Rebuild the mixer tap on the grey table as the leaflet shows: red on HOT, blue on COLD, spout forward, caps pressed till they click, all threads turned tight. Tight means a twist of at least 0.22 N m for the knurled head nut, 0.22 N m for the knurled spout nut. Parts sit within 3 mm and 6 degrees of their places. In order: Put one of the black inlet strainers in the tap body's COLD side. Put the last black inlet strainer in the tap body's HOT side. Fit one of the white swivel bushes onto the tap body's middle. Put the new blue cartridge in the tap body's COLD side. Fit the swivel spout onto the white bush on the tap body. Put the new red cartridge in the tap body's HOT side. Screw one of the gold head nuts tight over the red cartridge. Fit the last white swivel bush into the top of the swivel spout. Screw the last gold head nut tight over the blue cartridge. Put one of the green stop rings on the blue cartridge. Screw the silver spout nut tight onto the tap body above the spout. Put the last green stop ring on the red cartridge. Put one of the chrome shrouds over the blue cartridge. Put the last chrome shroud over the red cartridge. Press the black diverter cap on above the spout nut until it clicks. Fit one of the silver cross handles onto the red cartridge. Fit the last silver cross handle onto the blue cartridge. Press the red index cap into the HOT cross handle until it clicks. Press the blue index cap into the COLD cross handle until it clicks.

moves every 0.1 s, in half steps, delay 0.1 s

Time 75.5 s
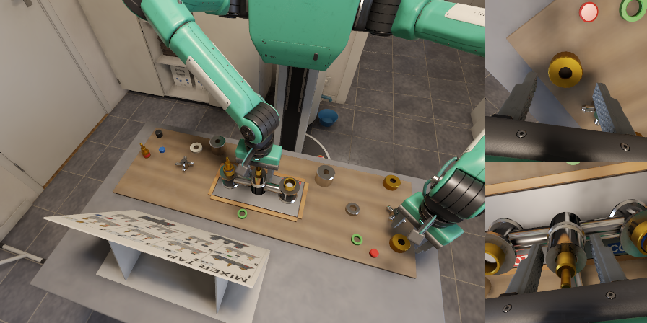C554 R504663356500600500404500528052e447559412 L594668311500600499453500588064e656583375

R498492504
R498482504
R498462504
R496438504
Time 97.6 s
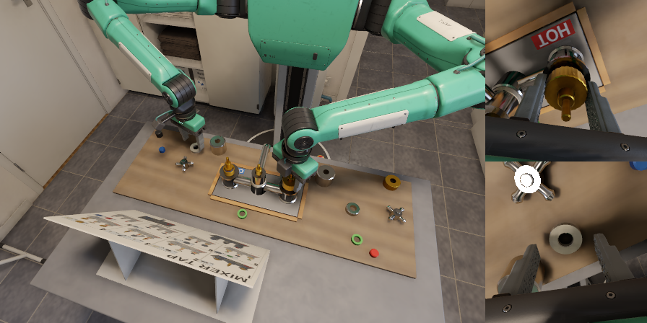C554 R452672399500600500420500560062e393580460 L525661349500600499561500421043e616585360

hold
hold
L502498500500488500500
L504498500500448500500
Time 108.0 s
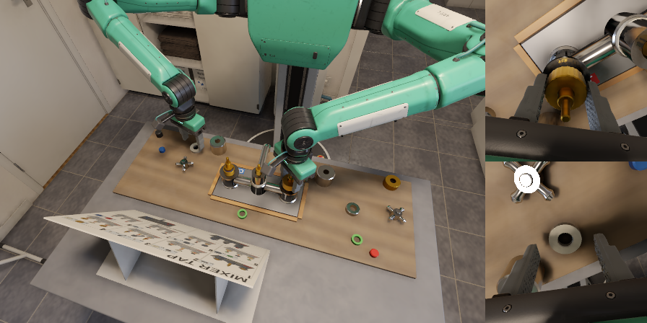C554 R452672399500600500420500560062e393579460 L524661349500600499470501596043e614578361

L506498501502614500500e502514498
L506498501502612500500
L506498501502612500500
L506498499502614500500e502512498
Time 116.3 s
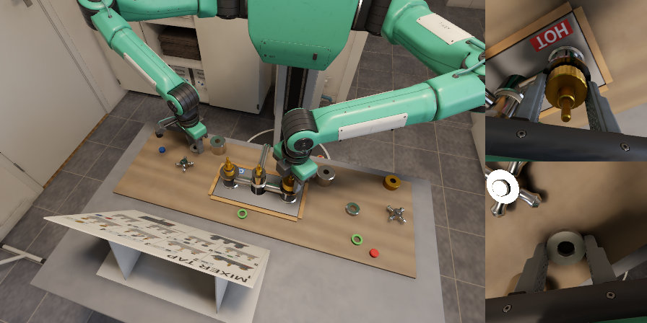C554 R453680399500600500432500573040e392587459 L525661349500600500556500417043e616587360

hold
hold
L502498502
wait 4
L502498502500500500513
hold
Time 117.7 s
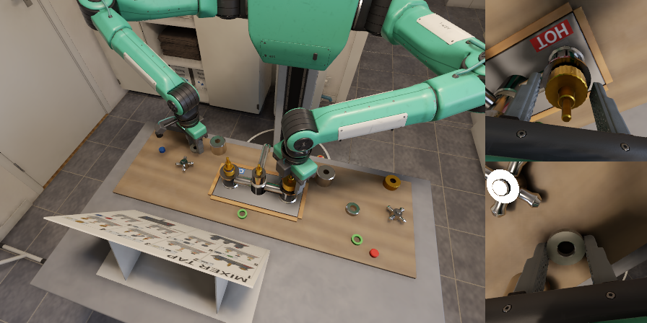C554 R453679399500600500432500573040e392586459 L525660349500600500556500417056e616586360

R513440495 L524448503500494500500
R522422486 L544442505500478500500
R537414472500498500500e519458472 L570448508500454502500
R553416460500496500500e532454451 L589466510500430500500
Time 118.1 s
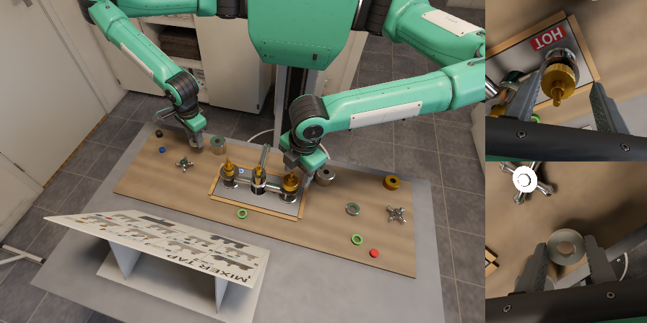C554 R456666397500600500432500573040e394579457 L532650349500600499565500424056e627581363

R564424453500496500500e539460440 L597486511500412500500
R569436445500496500500e546466433 L597500511500402500508
R571446442500496500500e555470426 L597510511502398500500
R575454440500496500500e559476424 L595518513502398498500
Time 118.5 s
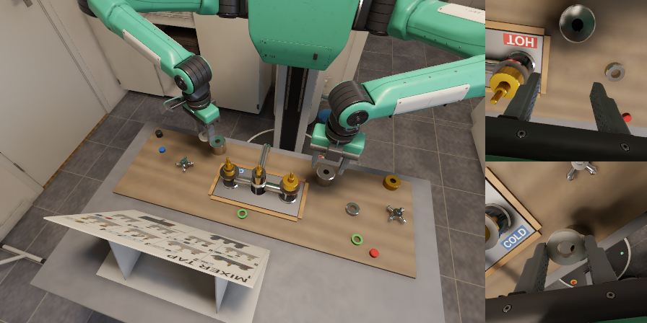C554 R470650385500600500430500571040e404571443 L553648351499600499599501483064e647580370

R577462438500494500500e563482425 L593522513500400498500
R580470437e569488425 L593526513500400498500
R580478437498496498500e570496429 L591530512500398500500
R573484440498496500500e567500437 L589532512500400500500
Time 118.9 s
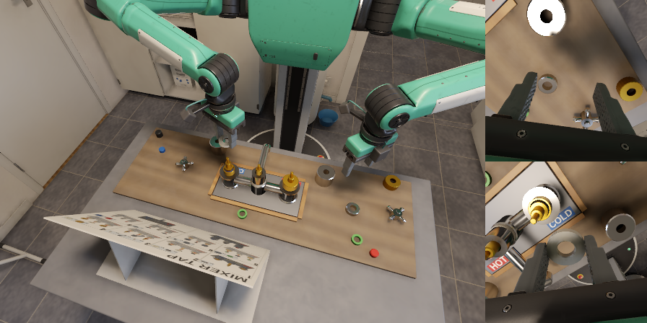C554 R487642371500600501427499569040e419567427 L574653353500600500582500558064e665583381

R566490447e565502445 L587534512500402498500
R555500456498498500500e558506454 L583536511500414498500
R542506467 L575534511500438500500
R529510477 L561528511500462500500
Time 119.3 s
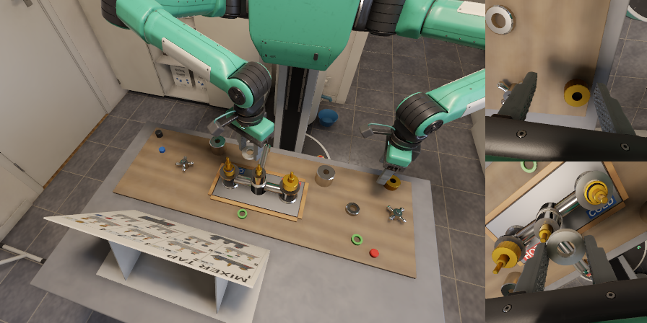C554 R502642358499600500426499567040e432568417 L595662356499600500522500598064e679589394

R515510488 L547524509500480498500
R504508496 L534520506
L520514504
L508508503
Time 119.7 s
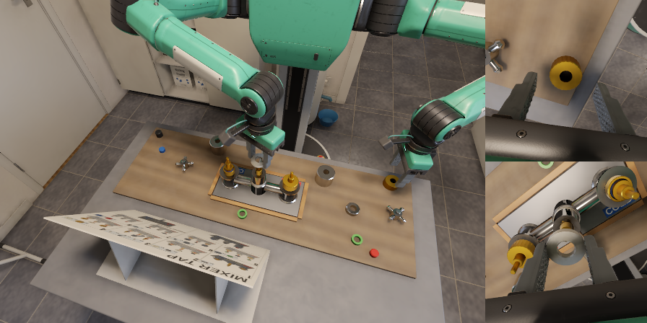C554 R505644356500600500426500567040e434569415 L603667357500600500513500599064e684593400

L502502502
R498498502
hold
hold
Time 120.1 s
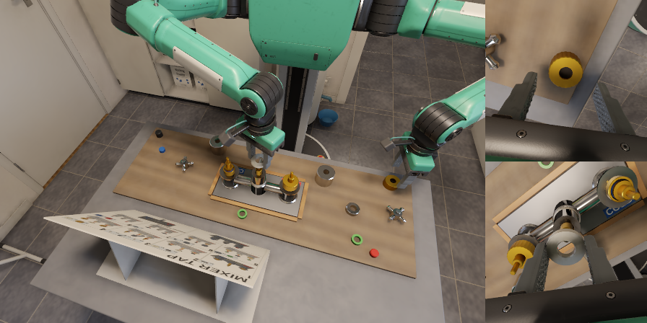C554 R505644356500600500426500567040e434569415 L604668357500600500513500599064e684593400

hold
hold
R496498504 L496496504
hold
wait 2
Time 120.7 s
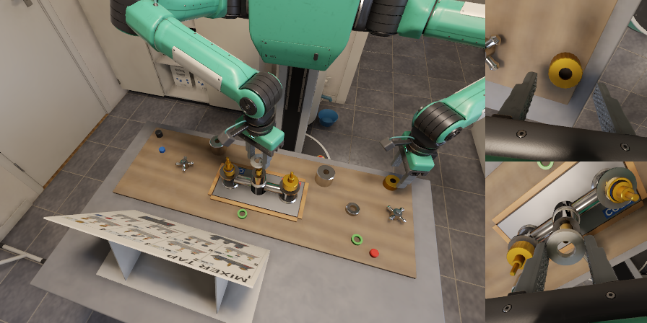C554 R504644356500600500426500567040e434569415 L604668357500600500513500599064e684593400

R502512504 L498512502
R501526506500500498500 L496526502
R500528504 L496532502e491498487
R498524502 L498534502498498500500
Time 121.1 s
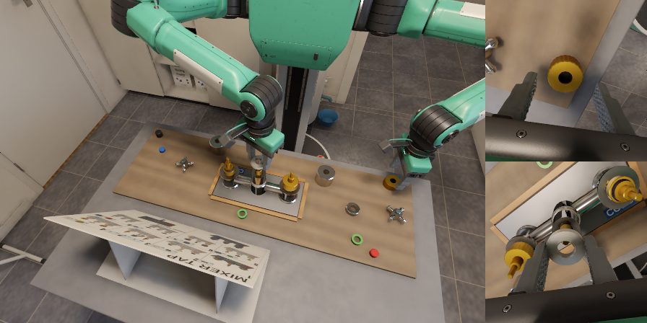C554 R505648357500600500426500567040e434571414 L603672357500600500513500599064e683593398

R500520504 L500530504
R500516504 L500522504500500500500
R500514502 L500512502
R498514502 L498506504500500500460
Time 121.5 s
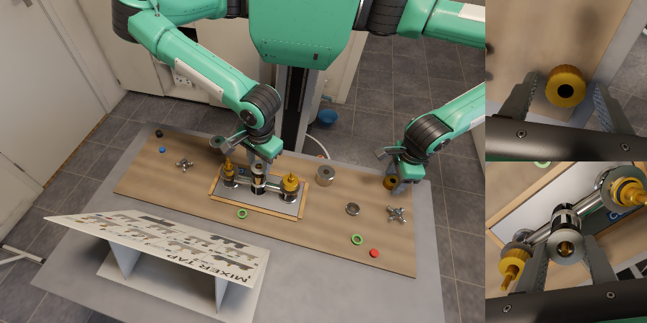C554 R505652357501600500426500567040e434574413 L603678357500600500513500599064e682594397

R498514502 L498502504500500500460
R500514504 L500498502500500500460
R500512504 L500498502500500500460
R498508504 L500498502500500500490
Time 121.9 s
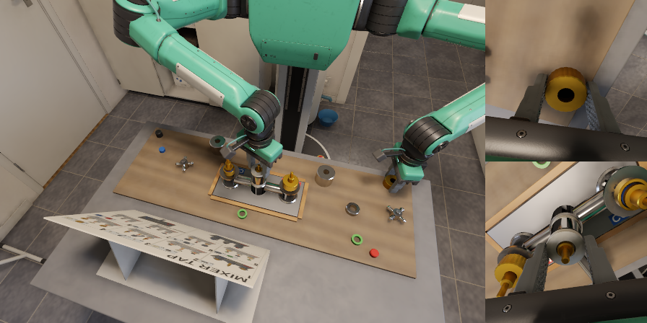C554 R505656357501600500426500567040e434575413 L603679357500600500512500599042e682594397

R498504502 L498498502500500500490
L498498502500500500490
hold
hold
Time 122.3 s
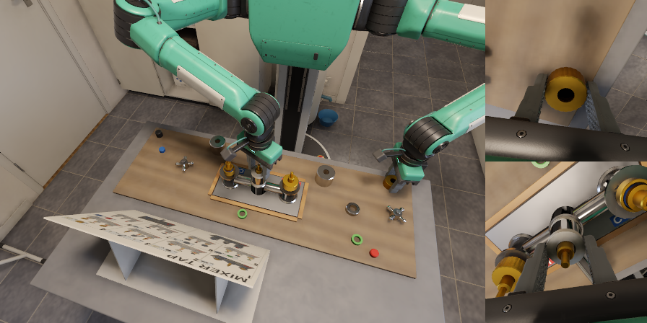C554 R505657357501600500426500567040e434576413 L603679357500600500512500599042e682594397

hold
hold
R498498504500500500513
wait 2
R500498502
R500492502 L496494504
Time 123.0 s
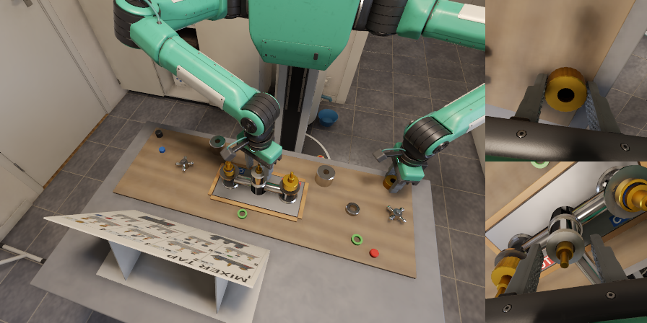C554 R505657357501600500426500567053e434576413 L603679357500600500512500599042e682594397

R500482502 L490486503
R492466503 L473474503
R479450504 L451464505498498500500
R458444501500496500500 L429456506498488500500
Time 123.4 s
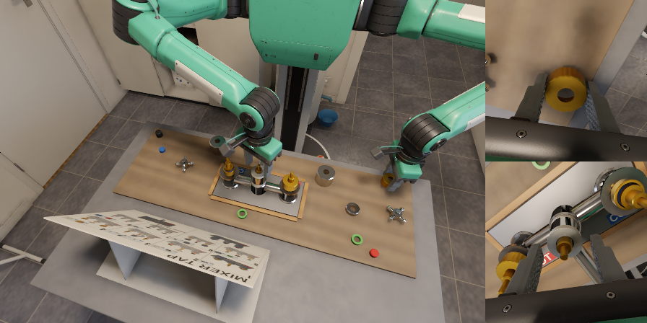C554 R502648357500600500425500567053e432573415 L595673357500600499510501599042e679593394

R430448500500488500500 L415452506500476500500e438472441
R407460500500484500494 L407452506500462500500e429466438
R398470498500482500500 L403452505500448500500
R395478500500480500500 L403454505500438500500
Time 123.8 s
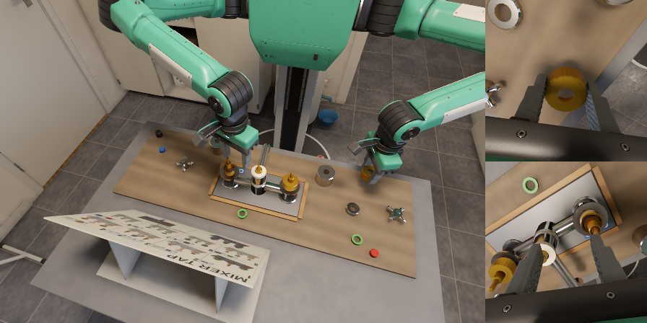C554 R481640356501600500418501557047e421571424 L574663358500600500477500597042e665586381

R395482500500478500500e455504539 L403458507500432500500
R395486500502478500500 L403458507500432500500
R396488498500478500500 L403458507500432500500
R396490498500478502500 L403460507498430500500e408468463
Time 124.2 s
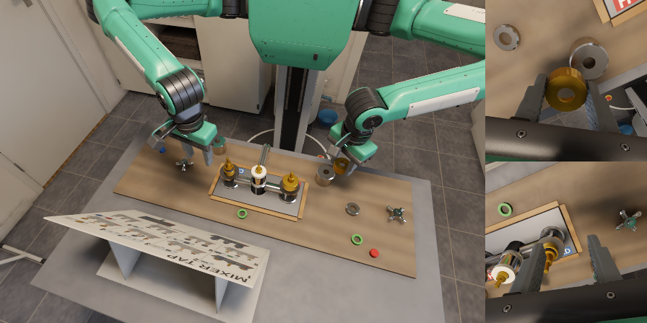C554 R461638355501600500410501543047e411572433 L555655359500600500436500577042e646580370

R397492500500480502500 L401462507498430500500e405470467
R405494501500484500500 L403464505500432502500e404470475
R415496500500488500500 L403464505500430502500e404472481
R432498500500492502500 L403466507500430500500
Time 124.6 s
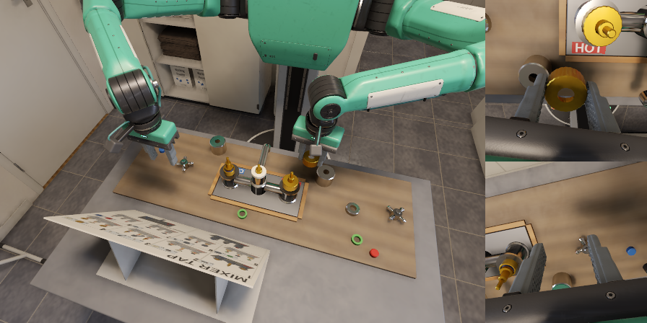C554 R440637354501600501405501531047e405575441 L533647360500600500406500533042e625573364

R446500500500496502500 L401468507500432500500
R462502500 L401470505498432500500
R480504500 L401470505498430500500
R492504503 L403474507500436502500
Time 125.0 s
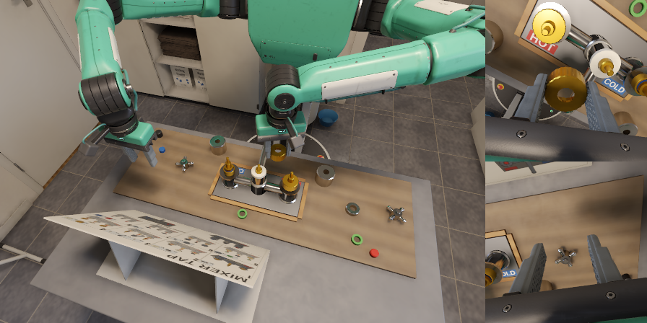C554 R430638353501600501404501529047e403576443 L510641361501600500402501480042e602568363

L403478507500444502500
L409486506500456500500
L419494505498472500500
L437506503498484502500
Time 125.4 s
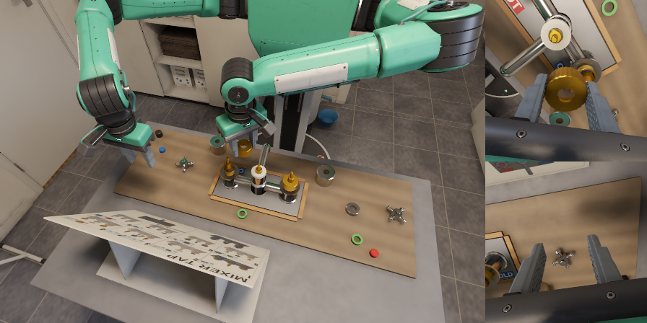C554 R430638354501600500404500530047e402576443 L489638362501600500414501449042e581567366

L455514503
L473518503500498502500
L490516501
L500510500
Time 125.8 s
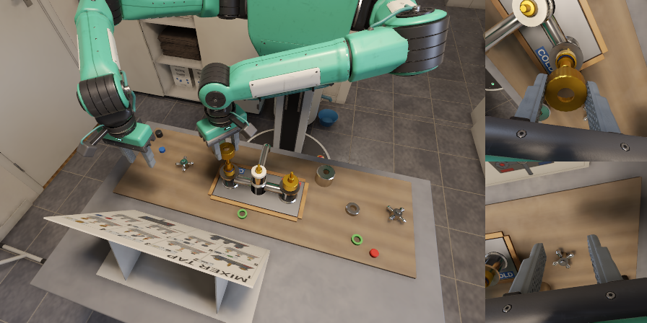C554 R430638354501600500404500530047e403576443 L482642362500600500416500446042e574570367

hold
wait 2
L502498502
R504498500
R506498499 L506500501
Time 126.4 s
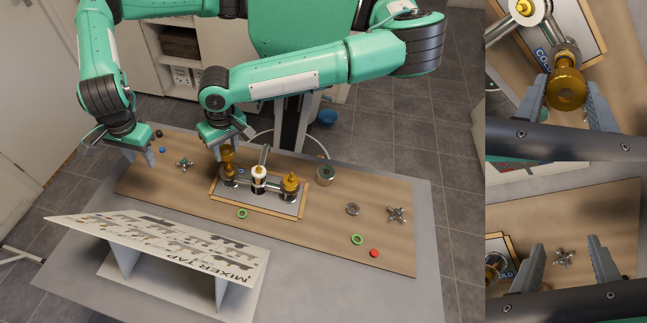C554 R430638354501600500404500530047e403576443 L482643362500600500416500446042e574570367

hold
R506496503
hold
hold
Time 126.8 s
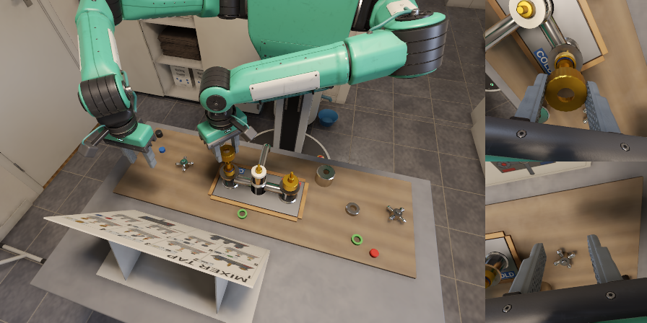C554 R430638354501600500404500530047e403576443 L482643362500600500416500446042e574570367

L504512504e494506499
L503526506e492510499
L501532506
L502534502
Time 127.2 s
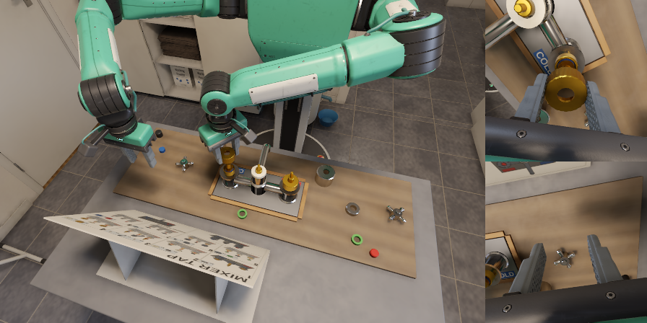C554 R430638354501600500404500530047e403576443 L482648362500600500416500446042e574572367

L504532500
L504528500
L502524502
L502520504
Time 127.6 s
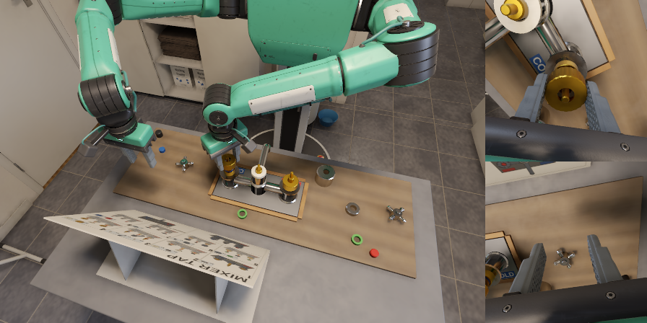C554 R430638354501600500404500530047e403576443 L482655362500600500416500446042e573575366

L504514502
L504510500
L504510500
L502510502
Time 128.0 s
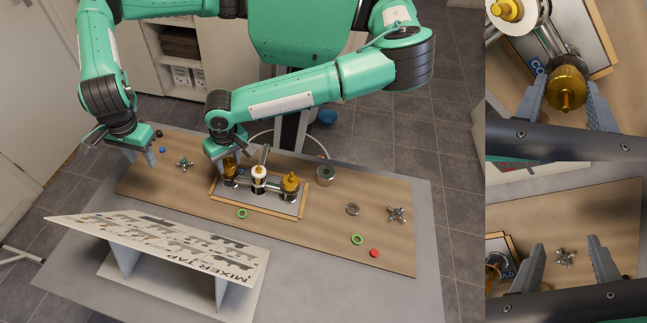C554 R430638354501600500404500530047e403576443 L482658362500600500416500446042e572577366

L502508502
L502506502
L502504502
hold
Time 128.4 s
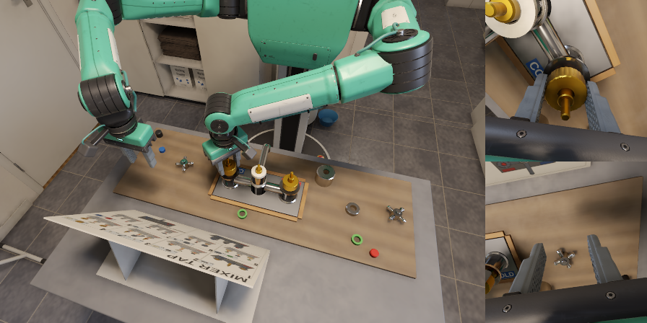C554 R430638354501600500404500530047e403576443 L482660362500600500416500446042e572578365

L504500500
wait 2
L504500500500544500500
L502500500500588500500
L502500500500604500500
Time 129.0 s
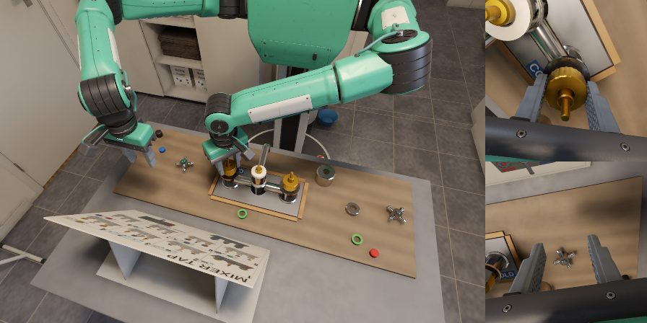C554 R430638354501600500404500530047e403576443 L482660362500600500406500467042e572580365

L502500500500604500500
L502500502500604502500
R502498500 L504500502500606502500
L504500502500604500500
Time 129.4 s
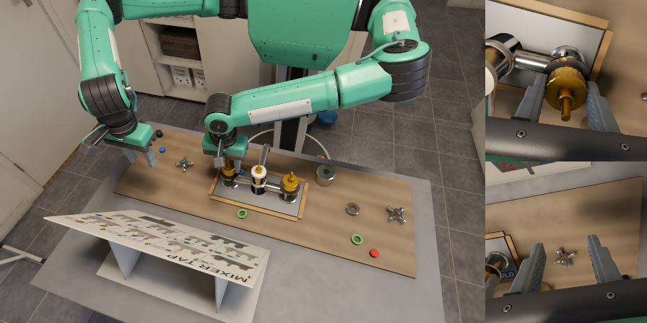C554 R430638353501600500404500530047e403576442 L482660362500600499415500553042e573584364

L504500502500604500500e500514498
L504500502500604500500
L504500502502604500500
L504500502502604500500
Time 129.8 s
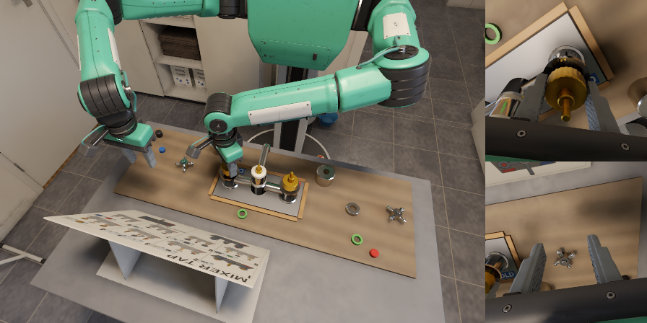C554 R430638353501600500404500530047e403576442 L482660363500600499479501598042e574586363

L504500502502604500500
L504500502502604500500
L504500502502604500500e498510500
L504500502502602500500
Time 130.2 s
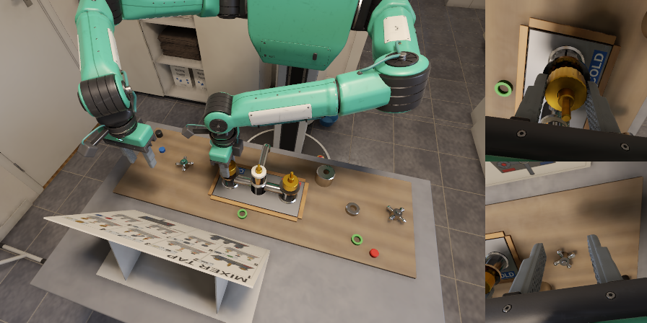C554 R430638353501600500404500530047e403576442 L482661363500600499547501588042e574588363

L504500502500604500500
L506500503500604500500
L506500503500604500500
L506500501500604500500
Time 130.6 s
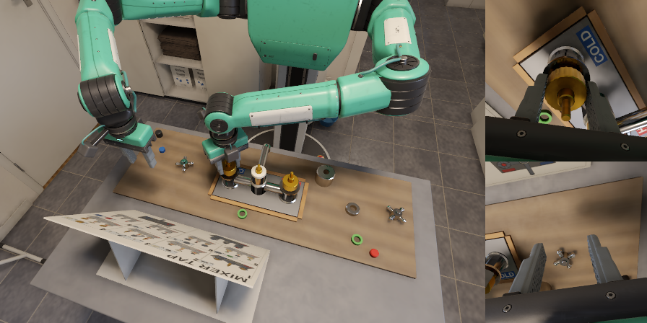C554 R430638353501600500404500530047e403576442 L482661363499600499596501528042e575591363

L506500501500604500500
L506500501500604500500
L506500501500604500500
L506500501500604500500e498506500
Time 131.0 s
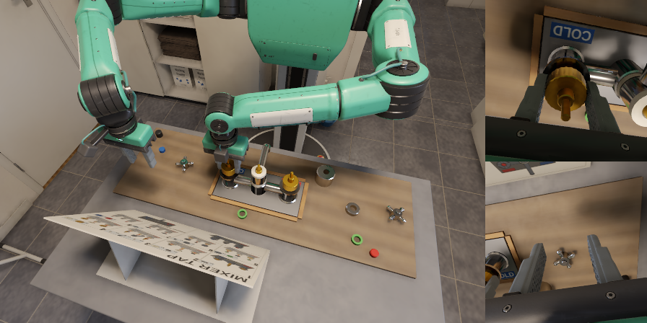C554 R430638353501600500404500530047e403576442 L482661363499600500582500442042e576593362

L504500500500596500500
L504500500500558500500
L504500500500520500500
hold
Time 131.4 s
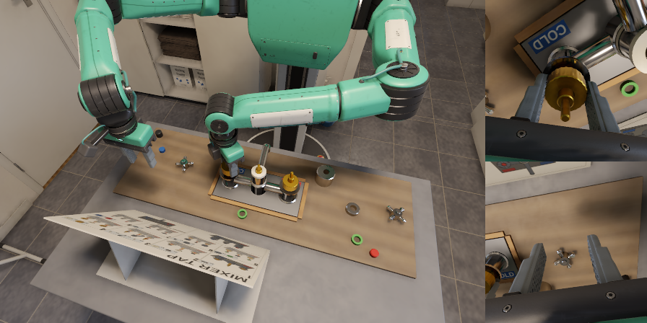C554 R430638353501600500404500530047e403576442 L482661363500600500547500412042e575593362

hold
L502498500500500500500
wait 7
L502498502500500500514
hold
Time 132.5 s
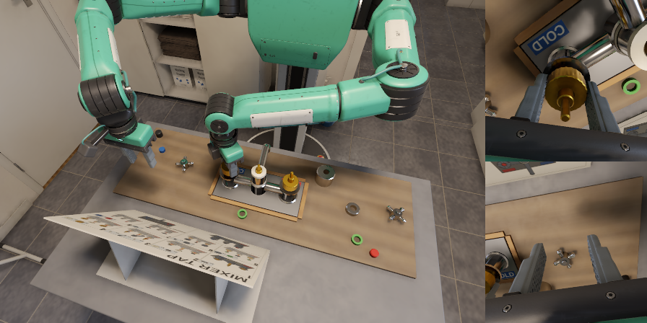C554 R430638353501600500404500530047e403576442 L482661363500600500546500411042e575593362

hold
hold
hold
L504498500500468500500
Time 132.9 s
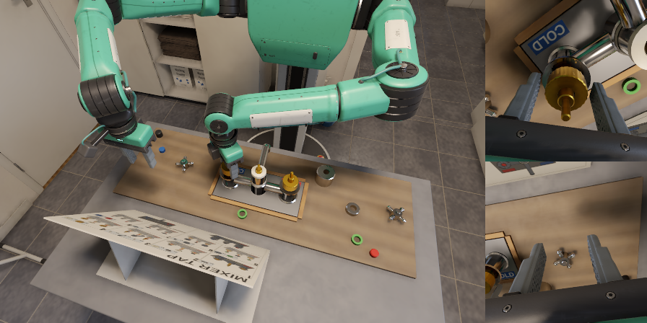C554 R430638353501600500404500530047e403576442 L482661363500600500546500411056e575593362

L504500500500420500500
L504498500500392500500
L504496500500386500500
L502496500500386500500
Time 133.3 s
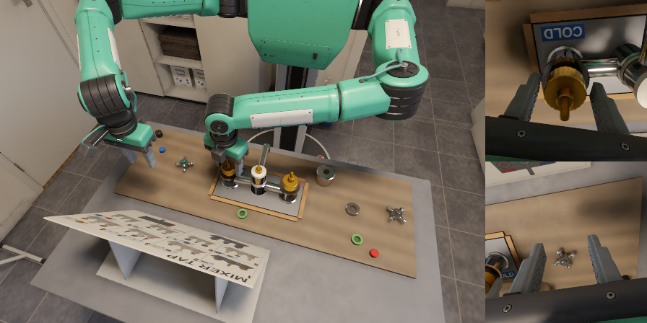C554 R430638353501600500404500530047e403576442 L482661363500600500594500465056e575592362

L502498502500384500500
L502498502500386500500
L502498502500386500500e492488503
L502498502500384500500
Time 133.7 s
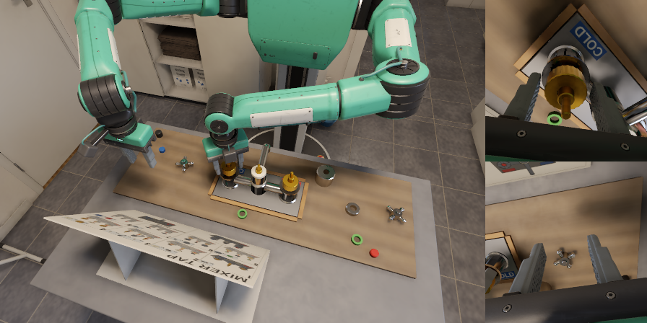C554 R430638353501600500404500530047e403576442 L482661363500600500580500560056e575590363

L502496502498386500500
L504496502500386500500
L504498502500386500500
L504500500500384500500
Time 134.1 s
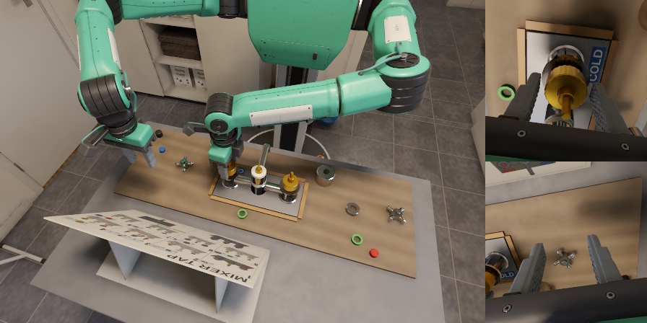C554 R430638353501600500404500530047e403576442 L482660363500600500515500599056e574588363

L502498500500384500500
L502498500498386500500
L502498502498386500500
L502496504500384500500
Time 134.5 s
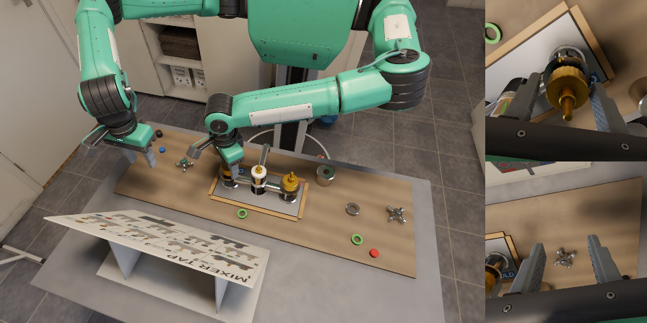C554 R430638353501600500404500530047e403576442 L482660363500600499433501574056e574586363

L504498502500386500500
L504498500500386500500e494486503
L502498500500386500500
L502498502500384500500
